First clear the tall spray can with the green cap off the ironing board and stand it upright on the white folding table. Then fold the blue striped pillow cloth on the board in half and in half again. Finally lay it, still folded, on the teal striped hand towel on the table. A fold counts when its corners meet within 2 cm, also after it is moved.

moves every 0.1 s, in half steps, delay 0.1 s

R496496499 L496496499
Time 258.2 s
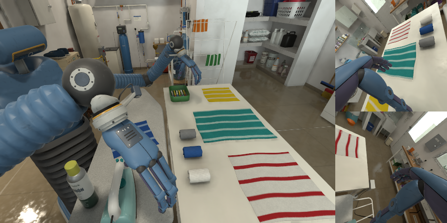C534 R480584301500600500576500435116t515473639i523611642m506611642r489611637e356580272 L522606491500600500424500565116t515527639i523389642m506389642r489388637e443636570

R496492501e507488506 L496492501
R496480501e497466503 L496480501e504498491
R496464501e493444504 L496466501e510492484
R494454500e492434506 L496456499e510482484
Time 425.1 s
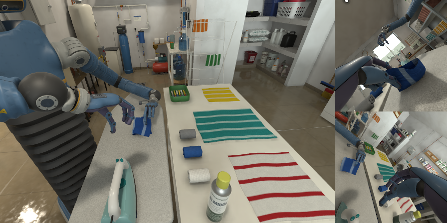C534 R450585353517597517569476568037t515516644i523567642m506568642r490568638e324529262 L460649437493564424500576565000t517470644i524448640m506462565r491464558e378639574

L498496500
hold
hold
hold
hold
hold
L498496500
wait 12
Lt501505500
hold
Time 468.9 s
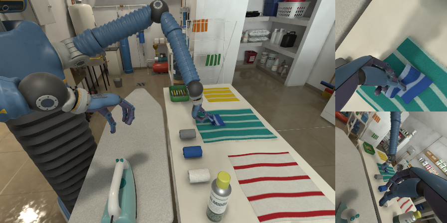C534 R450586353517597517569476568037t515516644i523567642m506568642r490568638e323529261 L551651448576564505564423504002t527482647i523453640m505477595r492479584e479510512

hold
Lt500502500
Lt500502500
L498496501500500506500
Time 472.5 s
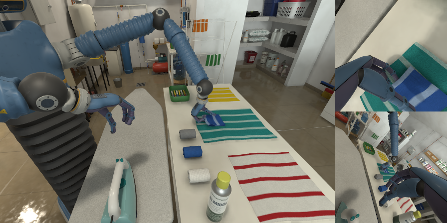C534 R450586353517597517569476568037t515516644i523567642m506568642r490568638e323529261 L545655447551586504586448505048t523528638i523453640m505477595r492479584e480520518

L467474498
L469456499
L471434499500500502500e485474519
L476416498499500506500e482470522
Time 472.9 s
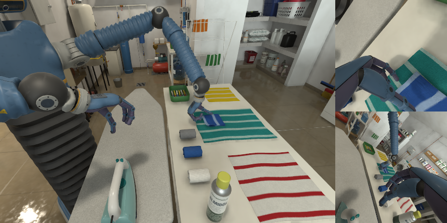C534 R450586353517597517569476568037t515516644i523567642m506568642r490568638e323529261 L539650447550586504586450505048t523528638i523453640m505477595r492479584e477516523

L482428498500500506500
L490462500501500504500
L496490501
hold
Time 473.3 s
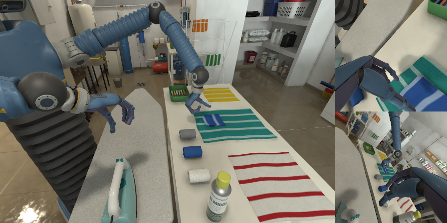C534 R450586353517597517569476568037t515516644i523567642m506568642r490568638e323529261 L536639447547588503588453505048t523528638i523453640m505477595r492479584e475513526

hold
L483478502499494504500t496487504i498479503m502489486r500490486
L468458502498488508500t492477504i493461502
L451436504497482514500t493485501i493468501r500492491
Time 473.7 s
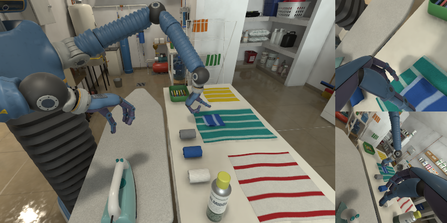C534 R450586353517597517569476568037t515516644i523567642m506568642r490568638e323529261 L534637447545589504589455508050t520521641i522441643m506471585r492473575e473512529

L441422506496476517500t497494501i495474499m500498498e475488541
L432412508495474519500t499503501i498484499e469486550
L430410507495472519500t500504501i499485499
L438418507497474520500t500512498i500488500
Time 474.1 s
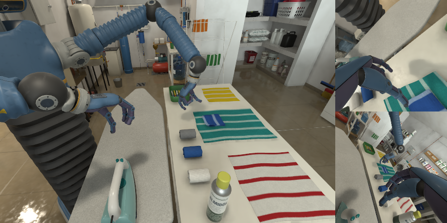C534 R450586353517597517569476568037t515516644i523567642m506568642r490568638e323529261 L523623448535593507591464522059t515510643i515408642m507466581r492469571e468510537

L449430506498480516500t500512497i500489500
L460448504497484512500t500512496i500490500
L468460502498488510500e490500514
L479472503500492508500
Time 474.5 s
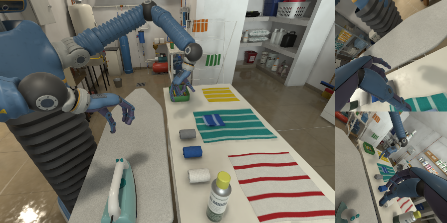C534 R450586353517597517569476568037t515516644i523567642m506568642r490568638e323529261 L511609449522597509589476538082t515525639i515391642m507466581r492469571e461510548

L483478502501494504500
hold
hold
hold
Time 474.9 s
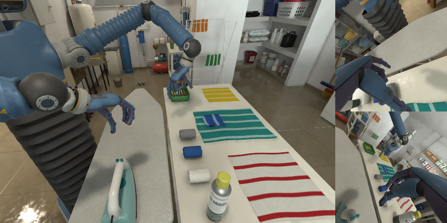C534 R450586353517597517569476568037t515516644i523567642m506568642r490568638e323529261 L509605450519598509588478541084t515527638i515389642m507466581r492469571e460510549

hold
hold
hold
hold
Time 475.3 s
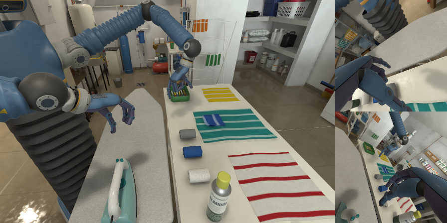C534 R450586353517597517569476568037t515516644i523567642m506568642r490568638e323529261 L509606450519598510588479541084t515527638i515389642m507466581r492469571e460510549

L496496499
hold
L496496499
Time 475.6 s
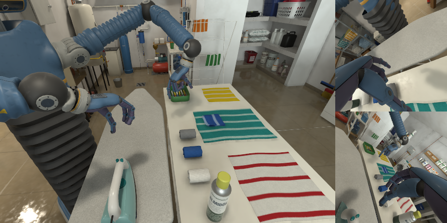C534 R450586353517597517569476568037t515516644i523567642m506568642r490568638e323529261 L509606450519598510589479541084t515527638i515389642m507466581r492469571e460510549

hold
hold
hold
hold
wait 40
done
